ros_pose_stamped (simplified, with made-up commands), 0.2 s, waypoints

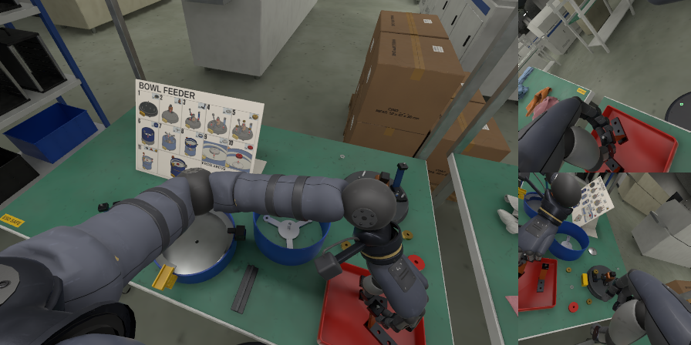R 419 -332 1132, -1 0 -100, 58 82 0, 23, tips 15 21 124, 15 74 126, 6 44 74, -10 40 66, -21 40 59. L 295 -133 962, 1 0 -100, 51 86 0, 14, tips 15 -32 124, 23 -61 125, 7 -62 124, -10 -43 56, -22 -42 51. Base. Head 20 48. Camera 124 27 1439, 63 23 -74, 34 -94 0
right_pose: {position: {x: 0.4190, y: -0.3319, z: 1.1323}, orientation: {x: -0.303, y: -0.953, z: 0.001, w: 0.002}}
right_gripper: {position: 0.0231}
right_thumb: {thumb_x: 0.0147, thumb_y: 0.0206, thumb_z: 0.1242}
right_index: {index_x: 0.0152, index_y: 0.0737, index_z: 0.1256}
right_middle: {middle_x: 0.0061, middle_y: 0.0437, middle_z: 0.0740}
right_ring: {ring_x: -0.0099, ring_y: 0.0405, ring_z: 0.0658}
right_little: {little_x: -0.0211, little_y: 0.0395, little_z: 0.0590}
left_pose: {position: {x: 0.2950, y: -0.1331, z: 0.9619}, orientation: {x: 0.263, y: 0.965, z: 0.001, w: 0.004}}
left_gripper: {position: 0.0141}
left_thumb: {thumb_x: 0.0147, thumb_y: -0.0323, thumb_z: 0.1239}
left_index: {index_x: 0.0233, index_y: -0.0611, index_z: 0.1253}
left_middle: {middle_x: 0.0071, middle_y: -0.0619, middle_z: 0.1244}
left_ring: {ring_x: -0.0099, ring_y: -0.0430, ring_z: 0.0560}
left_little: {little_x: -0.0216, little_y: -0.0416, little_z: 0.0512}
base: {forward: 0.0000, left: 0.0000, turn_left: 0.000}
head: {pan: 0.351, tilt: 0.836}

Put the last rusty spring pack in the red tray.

right_pose: {position: {x: 0.4190, y: -0.3318, z: 1.1322}, orientation: {x: -0.303, y: -0.953, z: 0.001, w: 0.002}}
right_gripper: {position: 0.0229}
right_thumb: {thumb_x: 0.0148, thumb_y: 0.0207, thumb_z: 0.1242}
right_index: {index_x: 0.0151, index_y: 0.0734, index_z: 0.1255}
right_middle: {middle_x: 0.0060, middle_y: 0.0431, middle_z: 0.0737}
right_ring: {ring_x: -0.0100, ring_y: 0.0405, ring_z: 0.0655}
right_little: {little_x: -0.0217, little_y: 0.0396, little_z: 0.0585}
left_pose: {position: {x: 0.2948, y: -0.1332, z: 0.9508}, orientation: {x: 0.254, y: 0.967, z: 0.000, w: -0.005}}
left_gripper: {position: 0.0003}
left_thumb: {thumb_x: 0.0179, thumb_y: -0.0591, thumb_z: 0.1132}
left_index: {index_x: 0.0210, index_y: -0.0462, index_z: 0.1195}
left_middle: {middle_x: 0.0060, middle_y: -0.0503, middle_z: 0.1193}
left_ring: {ring_x: -0.0100, ring_y: -0.0433, ring_z: 0.0558}
left_little: {little_x: -0.0210, little_y: -0.0409, little_z: 0.0520}
